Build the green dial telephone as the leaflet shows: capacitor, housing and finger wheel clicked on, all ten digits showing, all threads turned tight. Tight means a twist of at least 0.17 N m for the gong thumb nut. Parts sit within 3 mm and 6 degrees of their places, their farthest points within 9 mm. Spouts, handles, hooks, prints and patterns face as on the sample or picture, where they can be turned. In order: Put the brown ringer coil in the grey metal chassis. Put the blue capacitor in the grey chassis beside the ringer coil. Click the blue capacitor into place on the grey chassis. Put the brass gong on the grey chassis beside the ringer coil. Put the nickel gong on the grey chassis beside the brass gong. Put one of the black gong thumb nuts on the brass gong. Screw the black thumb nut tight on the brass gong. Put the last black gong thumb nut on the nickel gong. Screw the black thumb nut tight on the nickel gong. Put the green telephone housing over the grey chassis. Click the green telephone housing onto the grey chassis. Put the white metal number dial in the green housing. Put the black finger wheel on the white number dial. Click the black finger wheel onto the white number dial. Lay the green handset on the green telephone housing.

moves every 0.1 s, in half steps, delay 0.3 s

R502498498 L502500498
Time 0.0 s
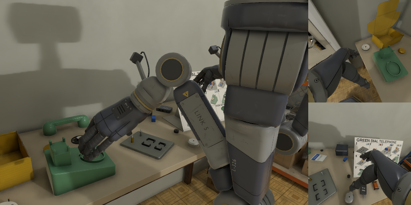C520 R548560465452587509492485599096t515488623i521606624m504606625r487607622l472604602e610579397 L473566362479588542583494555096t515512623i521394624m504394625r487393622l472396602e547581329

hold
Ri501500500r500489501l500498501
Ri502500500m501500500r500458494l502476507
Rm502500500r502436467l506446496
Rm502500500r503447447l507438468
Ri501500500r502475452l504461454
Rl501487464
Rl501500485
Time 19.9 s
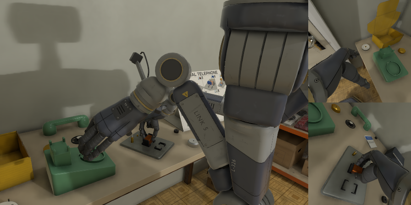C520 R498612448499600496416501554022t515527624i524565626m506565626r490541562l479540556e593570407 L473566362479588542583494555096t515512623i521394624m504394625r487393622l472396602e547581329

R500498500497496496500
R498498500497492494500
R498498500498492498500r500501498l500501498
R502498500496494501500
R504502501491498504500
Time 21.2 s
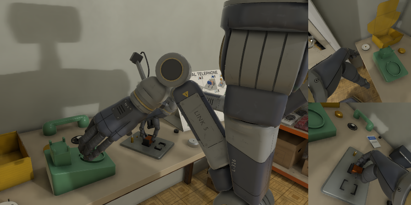C520 R498613449494598481413504549022t515527625i524564626m506565626r490542556l478542551e593569410 L473566362479588542583494555096t515512623i521394624m504394625r487393622l472396602e547581329

Rt500499500i500499500m500499500
Rt500498500i500502500m500501500
Rt500498500i500503500m500503500
R502500500t500497500i500504500m500504500
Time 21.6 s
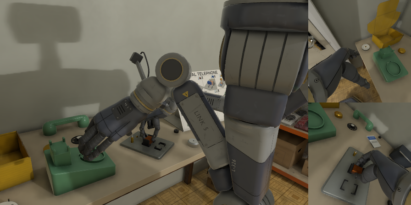C520 R499613449493598481413504550024t515526625i524565626m507565626r490542556l478542551e593569410 L473566362479588542583494555096t515512623i521394624m504394625r487393622l472396602e547581329

Rt500494500i500508500m500507500r500499502l500499501
Rt500496500i500506500r500497503l501497503
Rt500498500r500499506l501498505
Rr500499504l500499503
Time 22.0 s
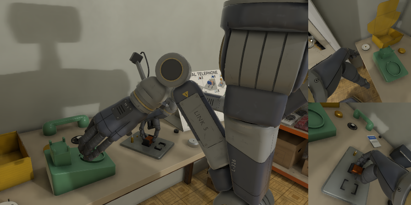C520 R499613449494598481413504549030t515523625i524568626m507568626r490542556l478542551e593569410 L473566362479588542583494555096t515512623i521394624m504394625r487393622l472396602e547581329

Rt500501500r500500504l500500502
R502492498i499500500l500500502
R502482498r500500502
R502470500r500500502
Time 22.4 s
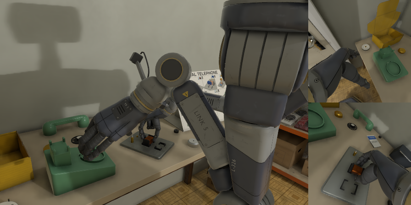C520 R499613449494598481413504550038t515520625i524573626m507573626r490540561l478539555e593569410 L473566362479588542583494555096t515512623i521394624m504394625r487393622l472396602e547581329

R502458500r500500502l500500502
R502458500
R502464500r500500502
R502476498l501500501
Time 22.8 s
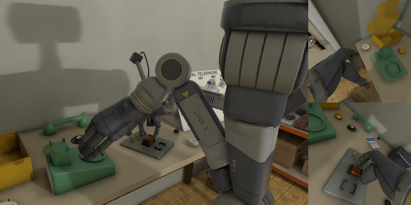C520 R499607449493598481413504550037t515521625i523573626m507573626r491540564l478539557e593568410 L473566362479588542583494555096t515512623i521394624m504394625r487393622l472396602e547581329

R502488498
hold
hold
hold
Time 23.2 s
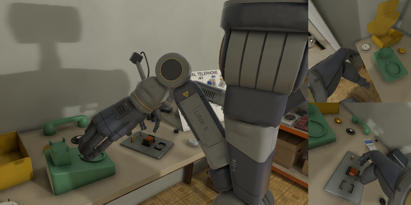C520 R499602449494598481413504550037t515521625i523573626m507573626r491540566l479539559e592567411 L473566362479588542583494555096t515512623i521394624m504394625r487393622l472396602e547581329

R502484500i500499500m500499500 L508498509496506503500
R502468500 L514496522493514505500
R502464500 L520494533491520508500
R502470498 L524492542488526510500
R502482498 L525492546486528513500
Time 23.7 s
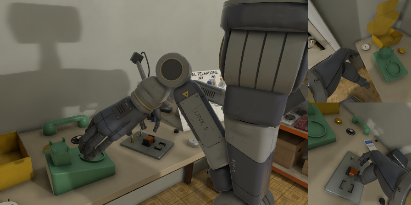C520 R499599449493598481413504549037t515521625i523573626m507573626r491540566l479539559e592567411 L473566364479589541585496552096t515512623i521394624m504394625r487393622l472396602e546582328

L527492548488528512500
R502498500 L527492548488530510500
L527492546488530510500
L527492546490530510500
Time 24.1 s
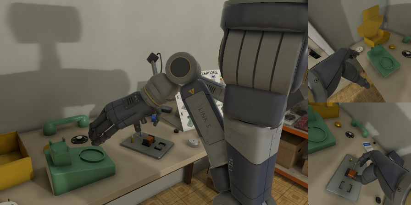C520 R499594449494598481413504550036t515521625i523572626m507572626r491540566l479539559e591566412 L478565373479591536594508534096t515512623i521394624m504394625r487393622l472396602e546582326

L527494546490530510500
L525494548492530510500
L525492546492530510500
L527492546494532509500
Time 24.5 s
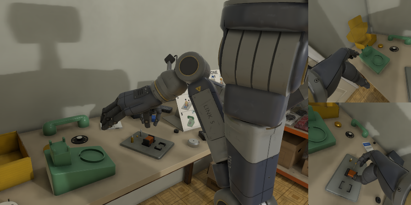C520 R499594449494598481413504550036t515521625i523572626m507572626r491540566l479539559e591566412 L484563384480593532598518511096t515512623i521394624m504394625r487393622l472396602e547581328

L527492546496532509500
L524492544496532509500
L524492544495532507500e515496518
L527494546497534507500e516494521
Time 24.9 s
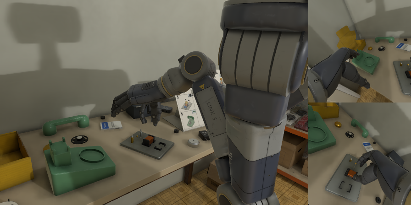C520 R499594449494598481413504549036t515521625i523572626m507572626r491540566l479539559e591566412 L489562395481593531596525486096t515512623i521394624m504394625r487393622l472396602e549581331

L527494546497534507500e512496520
L524492544497532507500e508494523
L524492540497530507500
L518494531499524504500
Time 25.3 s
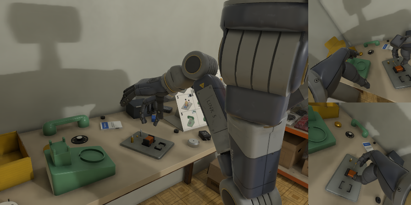C520 R499594449494598481413504549036t515521625i523572626m507572626r491540566l479539559e591566412 L494561404483593532589529464096t515512623i521394624m504394625r487393622l472396602e551580333

L512494522500516502500
L506498509
L504500501500502500500
hold
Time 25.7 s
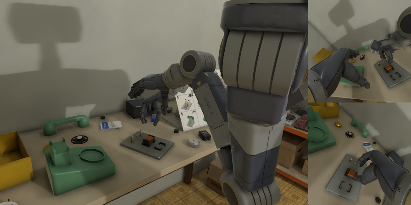C520 R499594449493598481413504549036t515521625i523572626m507572626r491540566l479539559e591566412 L499559414486593533576531443096t515512623i521394624m504394625r487393622l472396602e553579339

hold
hold
hold
L501498496
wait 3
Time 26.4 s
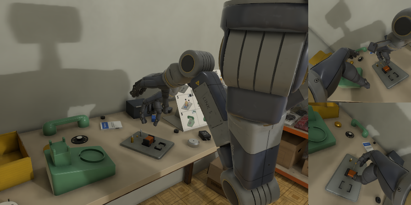C520 R499594449494598481413504549036t515521625i523572626m507572626r491540566l479539559e591566412 L500559415487593533575531442096t515512623i521394624m504394625r487393622l472396602e553579339

B502502500
B508507501
L500500498 B516514502
B524521503
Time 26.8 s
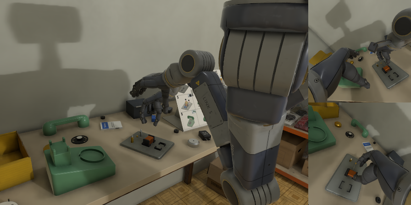C520 R499594449493598481413504549036t515521625i523572626m507572626r491540566l479539559e591566412 L500559415487593533575531442096t515512623i521394624m504394625r487393622l472396602e553579339

B532528503
B538533504
B542537504
B545540505
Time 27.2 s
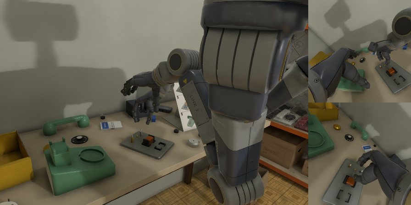C520 R485594452493598481413504549036t515521625i523572626m507572626r491540566l479539559e577566416 L487559417486593533576531442096t515512623i521394624m504394625r487393622l472396602e540579342

B547542505
B548542505
B547541505
B545539505
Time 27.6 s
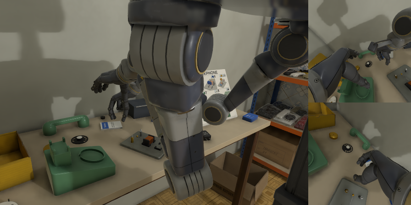C520 R461594457494598481412504548036t515521625i523572626m507572626r491540566l479539559e557566421 L463559422486593533576531443096t515512623i521394624m504394625r487393622l472396602e521579347

B541536504
B536531504
B529525503
B521519502
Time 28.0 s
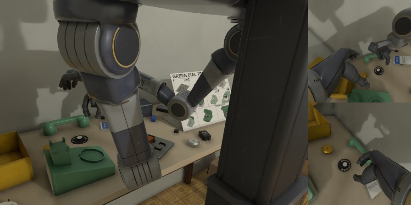C520 R432595462494598481411504546036t515521625i523572626m507572626r491540566l479539559e529566428 L434559428486593533577531445096t515512623i521394624m504394625r487393622l472396602e494579353

B514512502
B506505501
hold
hold
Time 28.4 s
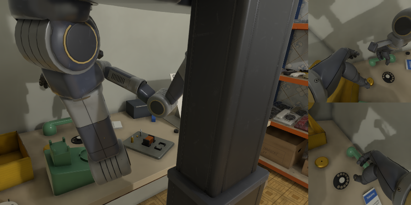C520 R415595465495598481411504546036t515521625i523572626m507572626r491540566l479539559e511566432 L418559430486593533578531445096t515512623i521394624m504394625r487393622l472396602e476579357

hold
hold
hold
hold
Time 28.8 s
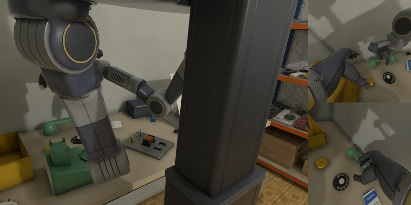C520 R416594465494598481411504546036t515521625i523572626m507572626r491540566l479539559e509566432 L418559430485593533578531445096t515512623i521394624m504394625r487393622l472396602e474579357

hold
hold
hold
R511500504500508502500
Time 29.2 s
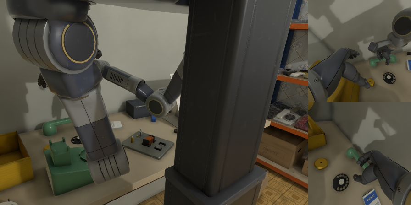C520 R415594465494598480411504546036t515521625i523572626m507572626r491540566l479539559e509566432 L417559430486593533578531445096t515512623i521394624m504394625r487393622l472396602e474579357

R522500508503518504500
R533502512505526503500
R540502517505532505500
R542500519503534506500
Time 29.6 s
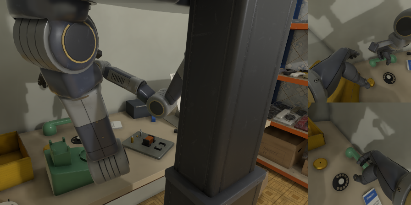C520 R416594466493598481413503549036t515521625i523572626m507572626r491540566l479539559e510567432 L418559430485593533578531445096t515512623i521394624m504394625r487393622l472396602e474579357

R542502519505534505500
R542502517505534505500
R542502517505534505500
R542504517505536505500
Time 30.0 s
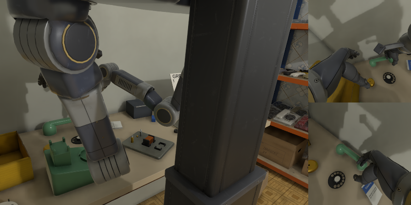C520 R425595470485598487428498569036t515521625i523572626m507572626r491540566l479539559e516572427 L418559430485593533578531445096t515512623i521394624m504394625r487393622l472396602e474579357

R542504517505536503500
R540502517505534503500
R540502517505534505500
R540502517503534506500
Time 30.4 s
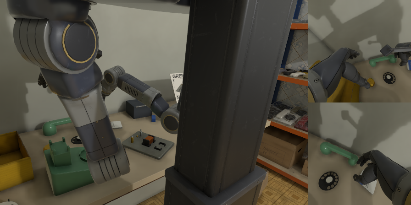C520 R433596475478597496449492586036t515521625i523572626m507572626r491540566l479539559e523577421 L418559430485593533578531445096t515512623i521394624m504394625r487393622l472396602e474579357

R541504515503534506500
R541504515505534505500
R540502517505534505500
R540502517505534505500
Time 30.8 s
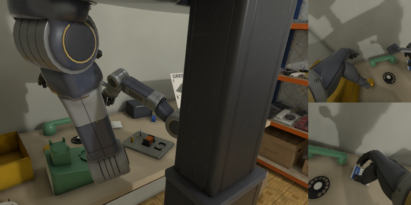C520 R443597480474596506478488597036t515521625i523572626m507572626r491540566l479539559e528579415 L418559430485593533578531445096t515512623i521394624m504394625r487393622l472396602e474579357

R540502517505536503500
R540502517503536504500
R540504517503534504500
R540504519501534504500
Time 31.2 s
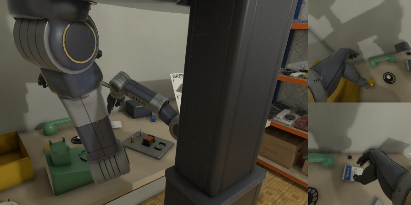C520 R451597484473595516501484599036t515521625i523572626m507572626r491540566l479539559e530580413 L418559430485593533578531445096t515512623i521394624m504394625r487393622l472396602e474579357

R542502519501534504500
R542502519501536504500
R542504519499536504500
R540502519499534504500
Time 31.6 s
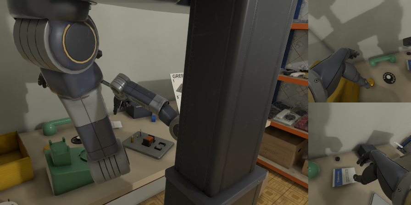C520 R461598489476594525531483594036t515521625i523572626m507572626r491540566l479539559e530580413 L418559430485593533578531445096t515512623i521394624m504394625r487393622l472396602e474579357

R542502521499534504500
R542502521499536504500
R542502519497536505500
R542502521497534505500
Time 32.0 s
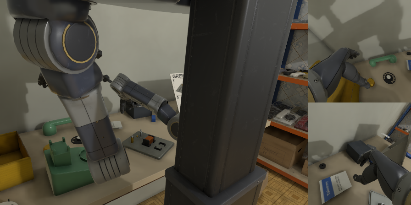C520 R471599494480593530556486582036t515521625i523572626m507572626r491540566l479539559e528580414 L418559430485593533578531445096t515512623i521394624m504394625r487393622l472396602e474579357

R540502521496534503500
R542502521496534503500
R542500521497534505500
R542502521497536505500
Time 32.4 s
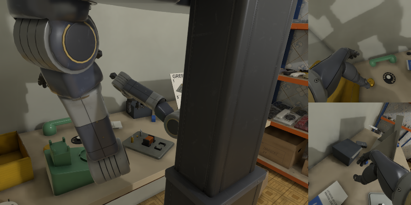C520 R480600499485593532576490564036t515521625i523572626m507572626r491540566l479539559e525578417 L418559430485593533578531445096t515512623i521394624m504394625r487393622l472396602e474579357

R540502521497536505500
R542502521497534505500
R542502521497534505500
R542502519496534503500
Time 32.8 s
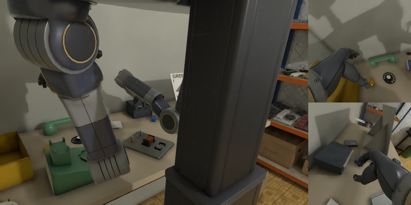C520 R490600504491594533591494541036t515521625i523572626m507572626r491540566l479539559e521576421 L418559430485593533578531445096t515512623i521394624m504394625r487393622l472396602e474579357

R542504519496534503500
R540514519497532505500
R536526518499530504500
R520538511498518502500
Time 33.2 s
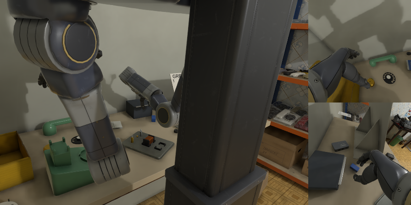C520 R499601509497595532599498515036t515521625i523572626m507572626r491540566l479539559e518573426 L418559430485593533578531445096t515512623i521394624m504394625r487393622l472396602e474579357

R509540502500506500500
R502524498
hold
hold
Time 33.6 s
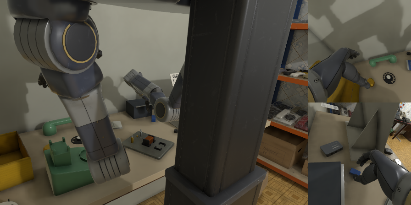C520 R504609512500595531600500501036t515521625i523572626m507572626r491540566l479539559e517572429 L418559431485593533578531445096t515512623i521394624m504394625r487393622l472396602e474579357

hold
R500500498
hold
hold
hold
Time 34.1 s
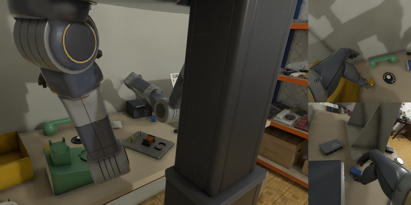C520 R504610512500595532600500501036t515521625i523572626m507572626r491540566l479539559e517572429 L418559430485593533578531445096t515512623i521394624m504394625r487393622l472396602e474579357

R500512500t500504499i500497499m500498499
R500528500498500500500t501509499i500494499m500495499r500501498l500500499
R502530500t500504499i500497499m500498499r500501500l500500501
R502522500t501508498i500496499m499496499r499501498l500500499
R502512498t499497501i500502501m500502501r499500501l500500501
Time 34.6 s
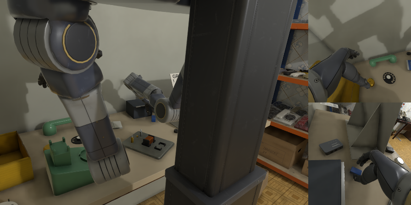C520 R504613512500595531600500501034t515522624i523571625m507571625r491540566l479539559e517572429 L418559430485593533578531445096t515512623i521394624m504394625r487393622l472396602e474579357

hold
Ri500503501m500502501r500500501
Rt500503500i500496500m500496500
Rt500513500i500487500m500487500
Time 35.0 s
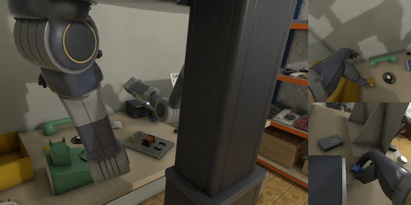C520 R504617512500595531600500501026t515527624i523568625m506569625r490540565l479539559e517572429 L418559431485593533578531445096t515512623i521394624m504394625r487393622l472396602e474579357

hold
Rt500506499i500497499m500498499
Rt501511496i499497498m499498497r500500497l500500498
Rt502518493i498495497m499495496
